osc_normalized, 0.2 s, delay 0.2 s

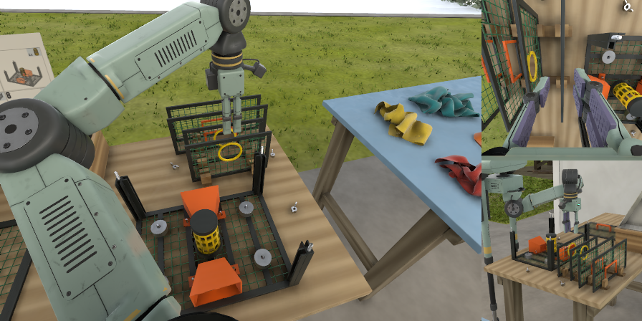R 693 -208 214, 3 -1 -100, -99 15 -3, 36. Base. Head -24 44. Camera 231 -33 550, 66 -29 -69, -41 -91 0

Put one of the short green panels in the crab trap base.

[0.000, 0.000, 0.000, 0.000, 0.000, 0.000, 0.41, 0.000, 0.000, 0.000, 0.000, 0.000]
